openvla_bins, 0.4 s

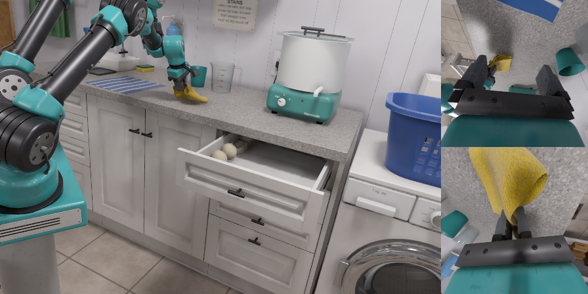R -174 -266 1470, 7 75 66, -45 62 -64, 13. L -313 -478 1563, 11 95 28, 45 -30 84, 92. Camera 1325, 10 -92 -39

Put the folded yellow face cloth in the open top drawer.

135 87 116 93 118 144 20 128 128 128 128 128 128 250
